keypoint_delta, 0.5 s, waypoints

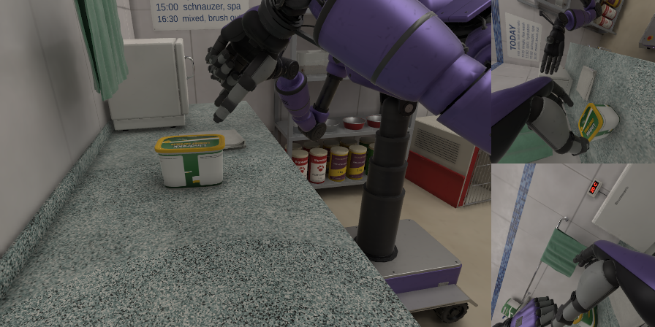R -17 106 1140, -12 -16 -98, -99 -5 13, 168, tips 26 -18 216, 37 182 218, 7 183 219, -22 184 213, -49 181 180. L -63 190 781, -62 78 -5, 8 1 -100, 75, tips 26 -13 218, 27 -151 220, 11 -76 130, -17 -70 116, -37 -68 104. Camera 408, -1 41 91, 100 2 0

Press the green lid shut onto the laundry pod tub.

R500501500499499500499500501 L520493491504504497504503506t500500500i499501500m500500499r500499499l500500499
